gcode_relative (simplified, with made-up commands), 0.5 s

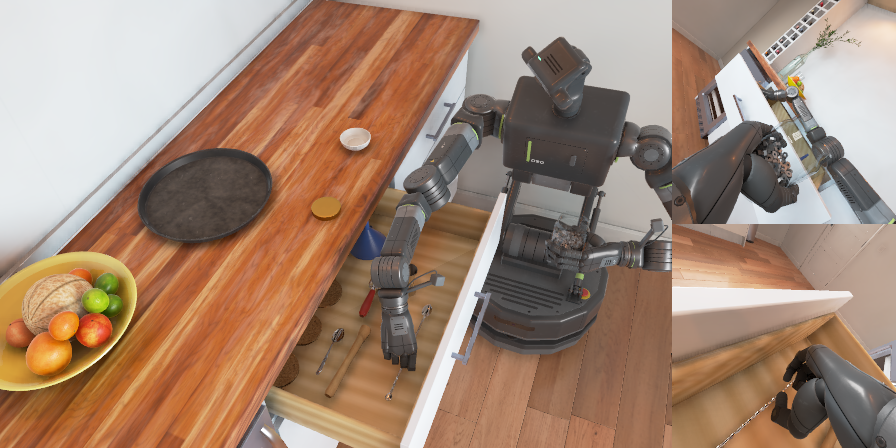R 812 -180 57, -7 1 -100, 87 49 -5, 7, tips 18 31 107, 18 63 108, 6 44 75, -10 40 66, -22 39 59. L 445 68 192, -34 -94 1, -94 34 0, 51, tips 13 -15 123, 21 -86 124, 4 -77 126, -13 -83 121, -30 -87 110. Camera 1492 74 1254, -60 -35 -71, -42 90 -9

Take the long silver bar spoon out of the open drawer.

T1 G91 G1 X-43.2 Y-0.3 Z-17.2 A-0.8 B-1.5 C33.0 S7.7
T2 G91 G1 X0.0 Y0.0 Z0.0 A0.0 B0.0 C0.0 S36.3
